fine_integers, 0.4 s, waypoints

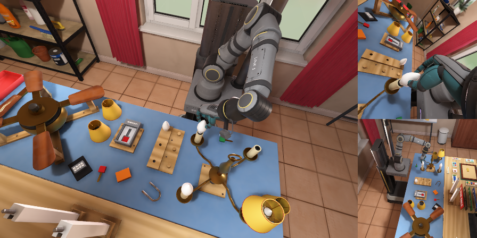R 368 7 1013, 1 -1 -100, -48 -87 0, 12, tips 14 22 104, 13 56 105, 6 37 53. Base. Camera 704 -23 1511, -54 -10 -83, -27 96 6
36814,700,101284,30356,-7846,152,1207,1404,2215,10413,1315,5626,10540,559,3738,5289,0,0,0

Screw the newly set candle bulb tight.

36749,611,101136,31313,1056,58,1708,1317,1756,10426,1332,6098,10553,558,3689,5353,-5,7,-1
